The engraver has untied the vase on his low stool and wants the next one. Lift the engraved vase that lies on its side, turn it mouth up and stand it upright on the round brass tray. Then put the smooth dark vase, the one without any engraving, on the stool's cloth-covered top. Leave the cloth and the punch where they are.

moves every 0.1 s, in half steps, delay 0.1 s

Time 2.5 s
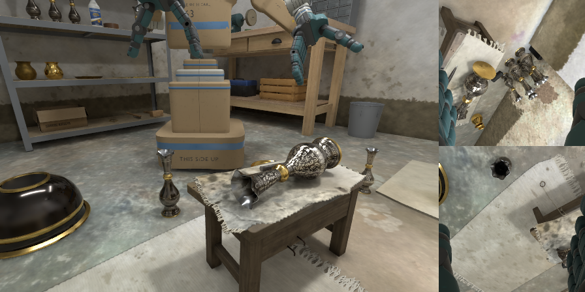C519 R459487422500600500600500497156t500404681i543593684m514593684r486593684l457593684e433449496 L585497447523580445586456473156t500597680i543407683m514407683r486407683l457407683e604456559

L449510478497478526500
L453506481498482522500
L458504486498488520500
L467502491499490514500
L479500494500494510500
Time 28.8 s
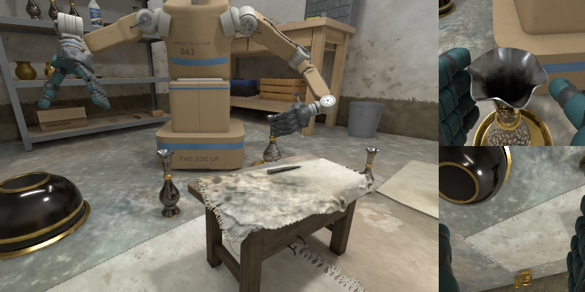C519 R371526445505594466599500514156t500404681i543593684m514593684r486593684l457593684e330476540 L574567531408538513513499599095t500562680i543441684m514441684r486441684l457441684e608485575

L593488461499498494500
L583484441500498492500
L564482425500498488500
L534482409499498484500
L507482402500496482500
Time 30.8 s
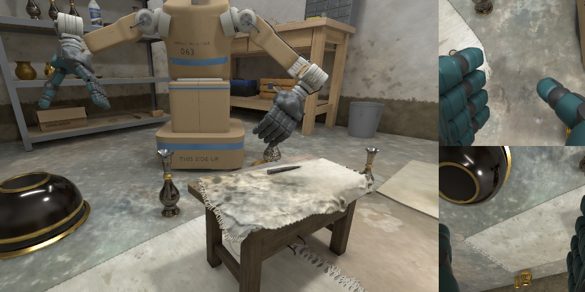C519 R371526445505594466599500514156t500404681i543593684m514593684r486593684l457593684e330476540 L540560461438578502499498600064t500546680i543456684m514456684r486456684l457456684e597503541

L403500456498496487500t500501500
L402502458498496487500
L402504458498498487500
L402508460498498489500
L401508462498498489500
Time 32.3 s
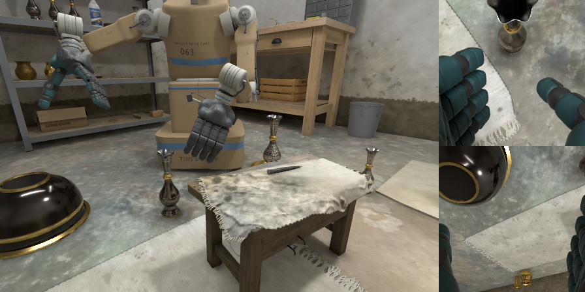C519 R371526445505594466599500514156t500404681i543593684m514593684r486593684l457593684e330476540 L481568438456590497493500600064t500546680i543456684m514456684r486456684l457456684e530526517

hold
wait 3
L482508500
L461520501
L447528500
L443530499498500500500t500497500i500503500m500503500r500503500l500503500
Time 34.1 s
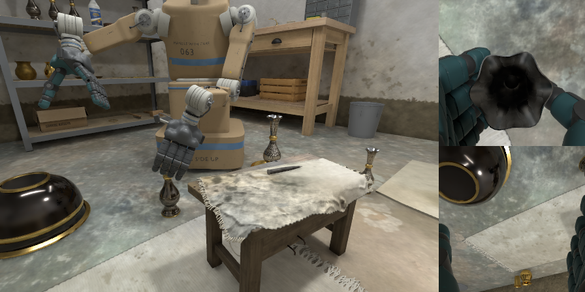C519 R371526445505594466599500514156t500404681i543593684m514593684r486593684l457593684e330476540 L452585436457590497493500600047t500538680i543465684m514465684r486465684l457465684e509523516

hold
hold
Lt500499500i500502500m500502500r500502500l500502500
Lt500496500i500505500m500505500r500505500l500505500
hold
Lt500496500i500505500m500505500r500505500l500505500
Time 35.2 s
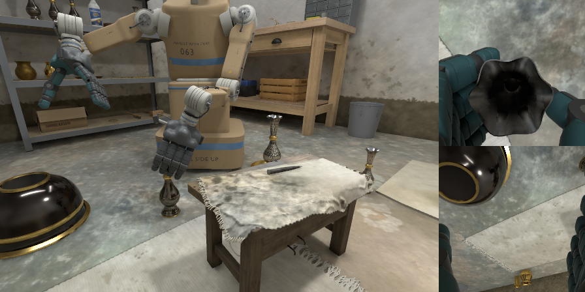C519 R371526445505594466599500514156t500404681i543593684m514593684r486593684l457593684e330476540 L452585436456590497493500600028t500530680i543476683m514476683r486476683l457476683e508523517

Lt500496500i500505500m500499500r500505500l500505500
Li500505500m500498500r500505500l500505500
Lt500501500i500505500r500505500l500505500
hold
Li500506500m500497500r500506500l500506500
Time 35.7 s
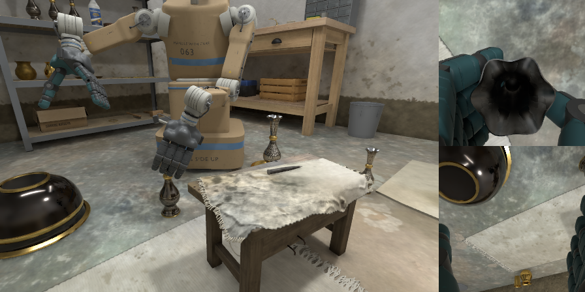C519 R371526445505594466599500514156t500404681i543593684m514593684r486593684l457593684e330476540 L452585436456590497493500600023t500529680i543480684m514480684r486480684l457480684e508523516

hold
Li500506500r500506500l500506500
Li500506499r500506499l500506499
Lt500500501i500506499r500506499l500506499
Li500506499r500503499l500506499
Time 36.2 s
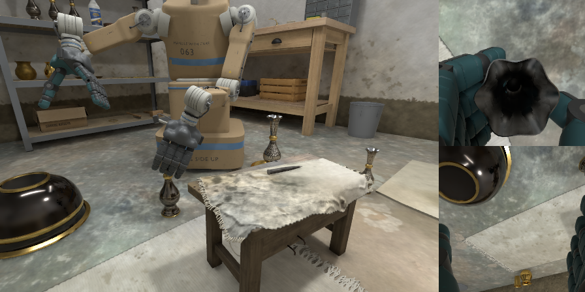C519 R371526445505594466599500514156t500404681i543593684m514593684r486593684l457593684e330476540 L452585436456590497493500600022t500531680i543483684m514482684r486483684l457483684e508523516

Lr500501499
Lt500499500
hold
Lt500499499r500501500
hold
Lt500491497i500503499m500503499r500503499l500503499
Lt500483495i500507498m500507498r500507498l500507498
L500494502t500478492i500509496m500509496r500509496l500509496
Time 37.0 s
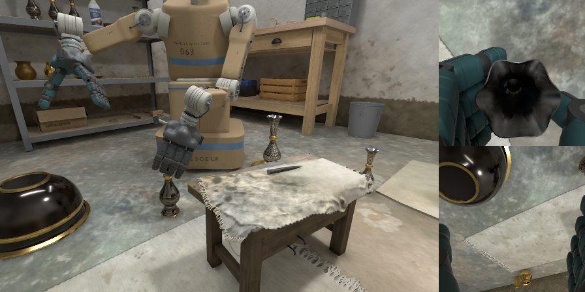C519 R371526445505594466599499514156t500404681i543593684m514593684r486593684l457593684e330476540 L452585436456590497493500600021t500531680i543483684m514483684r486483684l457483684e508523516

L500480502
L500464500m500509496r500509496
L498450498t500481494
L500444500i500509497m500510497l500509497
L500446500
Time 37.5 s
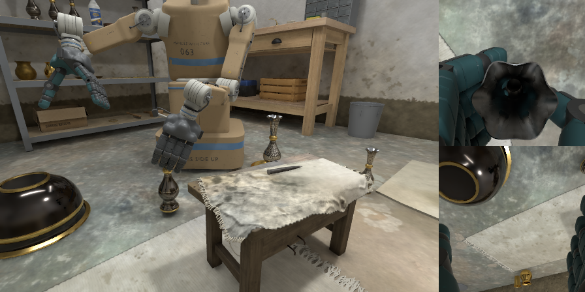C519 R371526445505594466599500514156t500404681i543593684m514593684r486593684l457593684e329475540 L452578436456590496493500600018t500528679i543484683m514484683r486484683l457484683e508523517

L500452500
L500470502
hold
hold
L502494500
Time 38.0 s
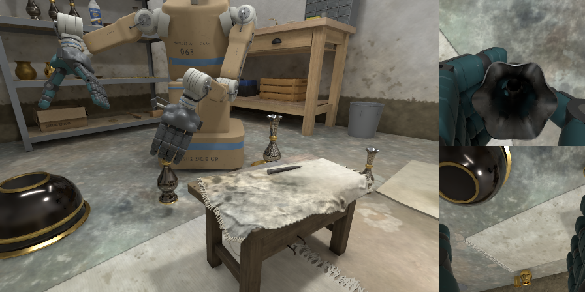C519 R371526445505594466599500514156t500404681i543593684m514593684r486593684l457593684e330476540 L452571436457590497493500600018t500528680i543484683m514484683r486484683l457484683e507522516

L504490499
L509478487500496500500
L515462476502492498500
L521446465503490496500
L525436458501488496500
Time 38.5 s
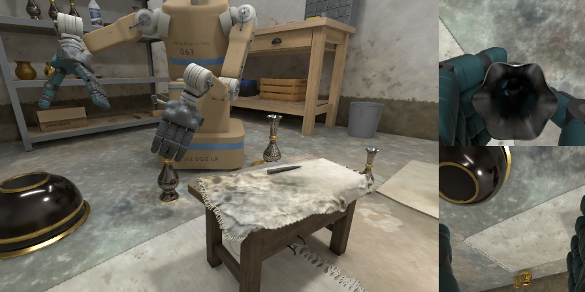C519 R371526445505594466599499514156t500404681i543593684m514593684r486593684l457593684e329475540 L454565432458591496488499599018t500528680i543484683m514484683r486484683l457484683e509520511

L528426449501484496500
L531418445500482498500
L532412443500482500500
L532410443500480500500
L534408443500480500500
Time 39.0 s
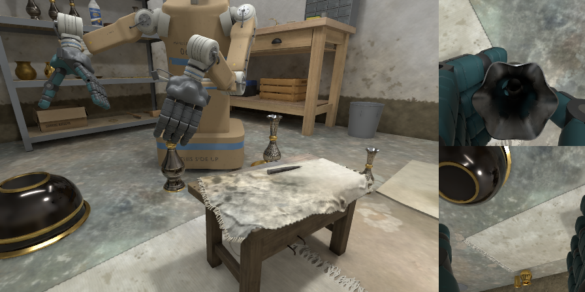C519 R371526445505594466599500514156t500404681i543593684m514593684r486593684l457593684e329475540 L462547418461591490474499597018t500528680i543484683m514484683r486484683l457484683e514514499

L537410444500480500500
L541412445500478502500
L545412448498478502500
L552414451498478500500
L558418452500476500500
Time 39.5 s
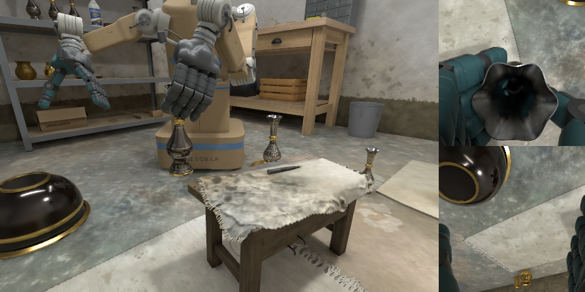C519 R371526445505594466599499514156t500404681i543593684m514593684r486593684l457593684e329475541 L472524403463591482455499589018t500529680i543484683m514484683r486484683l457484683e522502484

L568426452500474502500
L576432456500474502500
L585444460500472500500
L591454461500472500500
L599472464498474500500
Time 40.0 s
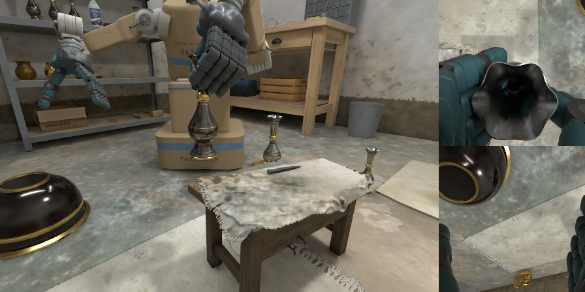C519 R371526445505594466599499514156t500404681i543593684m514593684r486593684l457593684e329475541 L492508390468591475434498575018t500528680i543484683m514484683r486484683l457484683e535490474

L601482471498474500500t500482494m500510496r500510496
L605492476500474498500
L604498478500476498500
L606504480498476498500
L605508482498476500500
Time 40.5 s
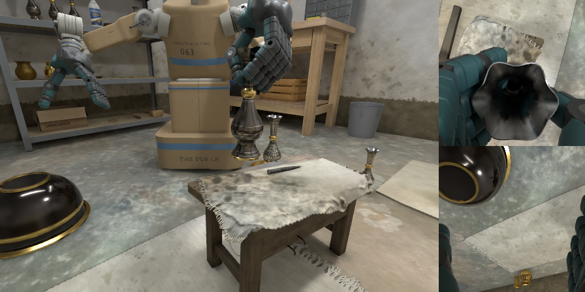C519 R371526445505594466599499514156t500404681i543593684m514593684r486593684l457593684e329475541 L520506382476592468419499558018t500529680i543484683m514484683r486484683l457484683e551484474

L601508485500478500500
L592506488500480500500
L579504491498482500500
L569504493498484498500
L554502492498488498500
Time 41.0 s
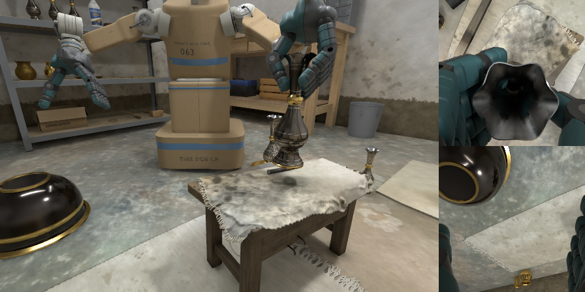C519 R371526445505594466599499514156t500404681i543593684m514593684r486593684l457593684e329475541 L545510378482592464409499542018t500529680i543484683m514484683r486484683l457484683e564481477

L540498494500492500500
L523496498500494500500
hold
hold
hold
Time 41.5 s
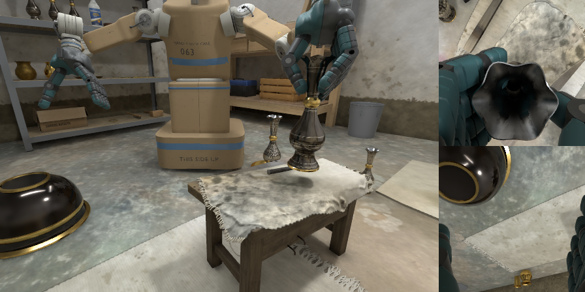C519 R371526445505594466599500514156t500404681i543593684m514593684r486593684l457593684e329475541 L552511376485592464407499536018t500529680i543484683m514484683r486484683l457484683e567480478

hold
hold
hold
L499492504
hold
hold
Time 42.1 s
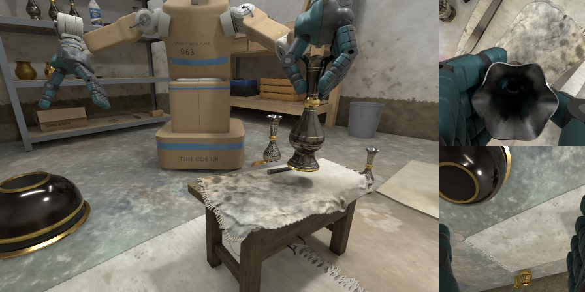C519 R371526445505594466599500514156t500404681i543593684m514593684r486593684l457593684e329475541 L552511377485592463407499536018t500529680i543484683m514484683r486484683l457484683e567480478

hold
L500508500
L500522500498500500500
L502528502
L502522500
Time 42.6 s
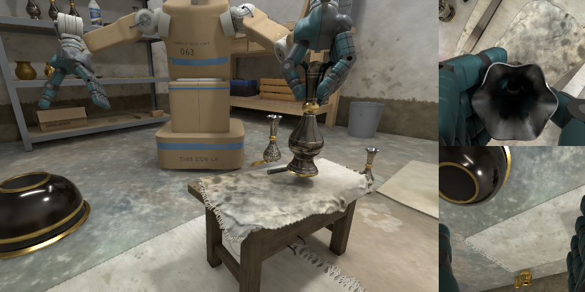C519 R371526445505594466599500514156t500404681i543593684m514593684r486593684l457593684e329475541 L551515376485592463407500536018t500529680i543484683m514484683r486484683l457484683e567481478

L502518502
L502514502
L502510502t500483495m500511496r500511496
L502506502
L500502502
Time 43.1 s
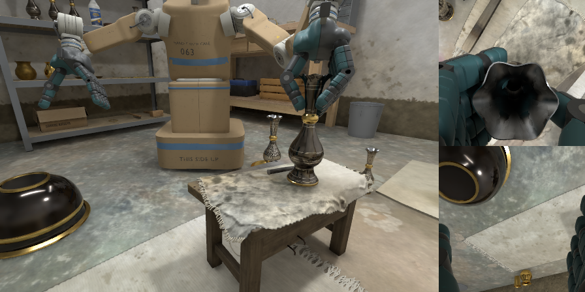C519 R371526445505594466599500514156t500404681i543593684m514593684r486593684l457593684e329475541 L552520376485592463407500536018t500529680i543484683m514484683r486484683l457484683e566484480

hold
hold
hold
L502496502t500486496i500506498m500508497r500508497l500506498
Lt500495499i500502499m500503499r500503499l500502499
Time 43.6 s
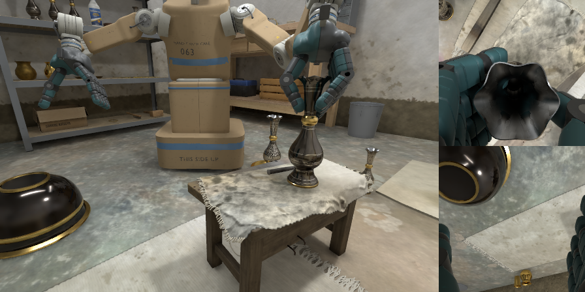C519 R371526445505594466599500514156t500404681i543593684m514593684r486593684l457593684e329475541 L552521376485592463407500536019t500529680i543484683m514484683r486484683l457484683e566484480

Lt500501500i500499500m500499500r500499500l500499500
Lt500501500i500499500m500499500r500499500l500499500
Lt500502500i500498500m500498500r500498500l500498500
Lt500502500i500498500m500498500r500498500l500498500
Lt500506500i500493500m500492500r500493500l500493500
Lt500513500i500485500m500487499r500485500l500485500
Lt500514500i500485500m500480500r500485500l500485500
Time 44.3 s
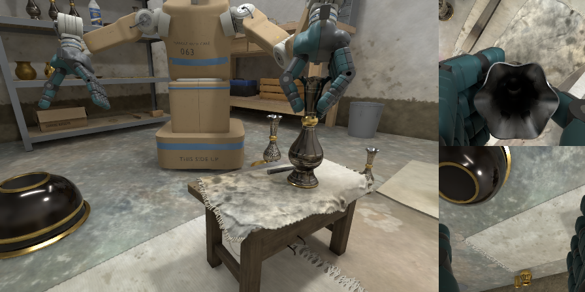C519 R371526445505594466599500514156t500404681i543593684m514593684r486593684l457593684e329475541 L552521376485592463407500536026t500533680i543480684m514480684r486480684l457480684e566484480

Lt500509500i500486500m500485500r500486500l500486500
Lt500504500m500491500
Lt500499500m500496500
L501496504t500501500i500496500m500496500r500496500l500496500
L503490515t500506500i500492500m500492500r500492500l500492500
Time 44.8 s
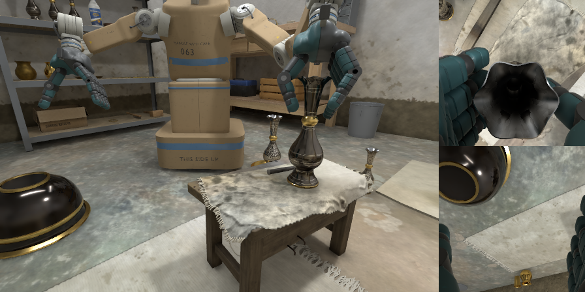C519 R371526445505594466599500514156t500404681i543593684m514593684r486593684l457593684e329475541 L552521376485592463407500536055t500543680i543462684m514462684r486462684l457462684e566484480

L509480524t500508500i500490500m500490500r500490500l500490500
L514470531
L515460536
L513448537
L513436535
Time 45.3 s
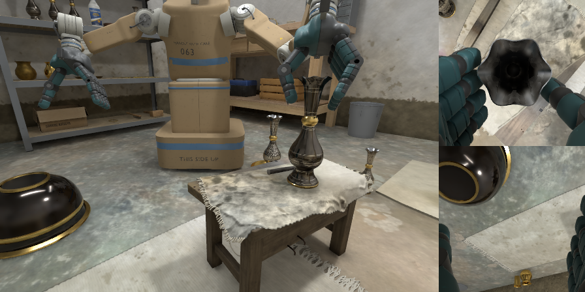C519 R371526445505594466599499514156t500404681i543593684m514593684r486593684l457593684e329475541 L554516382486592462407500536071t500550680i543453684m514453684r486453684l457453684e572485484

L514426533
L512424531
L509426524
L508432520
L507442514
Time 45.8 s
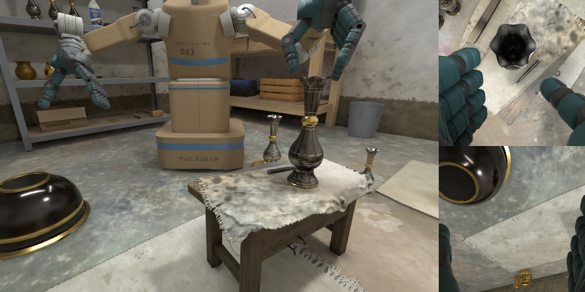C519 R371526445505594466599500514156t500404681i543593684m514593684r486593684l457593684e329475541 L557498390486592462407500536072t500551680i543452684m514452684r486452684l457452684e580478485

L506454511
L503472507
hold
hold
hold
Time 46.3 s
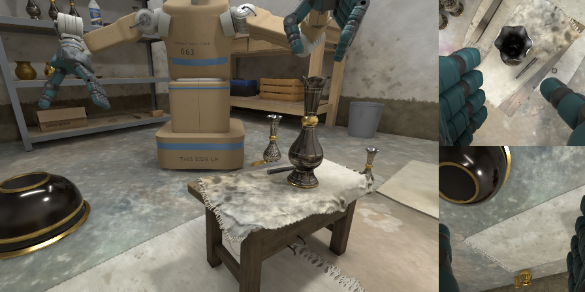C519 R371526445505594466599500514156t500404681i543593684m514593684r486593684l457593684e329475541 L558488392485592463407500536072t500551680i543452684m514452684r486452684l457452684e582473484

hold
hold
hold
hold
hold
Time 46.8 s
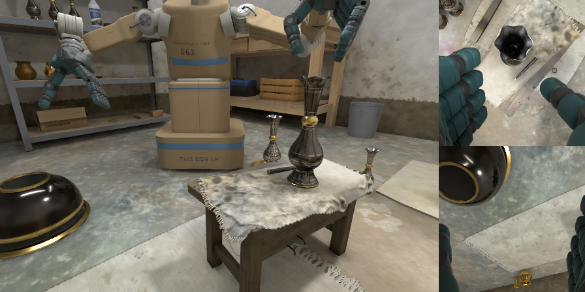C519 R371526445505594466599500514156t500404681i543593684m514593684r486593684l457593684e329475541 L558488392485592463407500536072t500551680i543452684m514452684r486452684l457452684e582473484

hold
hold
hold
hold
hold
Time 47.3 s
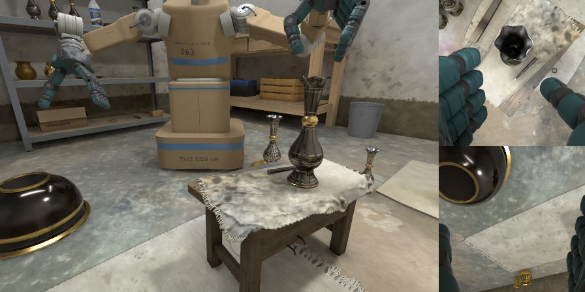C519 R371526445505594466599500514156t500404681i543593684m514593684r486593684l457593684e329475541 L558488392485592463407500536072t500551680i543452684m514452684r486452684l457452684e582473484

done
